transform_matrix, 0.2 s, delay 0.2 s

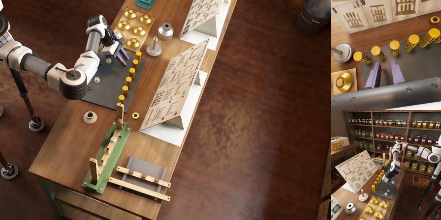R 656 275 891, 57 0 -82, -1 -100 0, 25. Base. Camera 1015 -739 2404, -6 49 -87, 94 32 12
matrix: 0.823 -0.010 0.569 0.656 -0.010 -1.000 -0.004 0.275 0.569 -0.003 -0.823 0.891; gripper: 0.025
base: 0.000 0.000 0.000

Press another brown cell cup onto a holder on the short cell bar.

matrix: 0.822 -0.009 0.569 0.653 -0.010 -1.000 -0.001 0.298 0.569 -0.005 -0.822 0.858
